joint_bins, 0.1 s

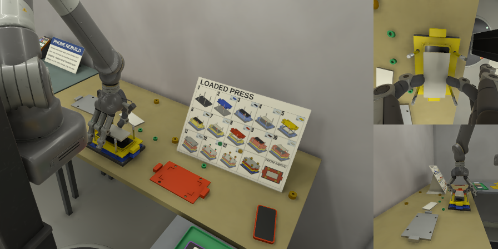R joints -49 46 -46 138 67 38 114, 399 27 85, -2 0 -100, -99 11 2, 46, tips 0 -36 158, 30 109 170, 0 33 161, -30 95 176. Torso joints 856. Base. Camera -333 -577 794, 75 31 -58, 43 -90 7

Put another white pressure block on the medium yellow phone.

128 128 128 128 128 128 128 52 128 128 128 128 128 128 128 128 128 128 128 128 128 128 128 128
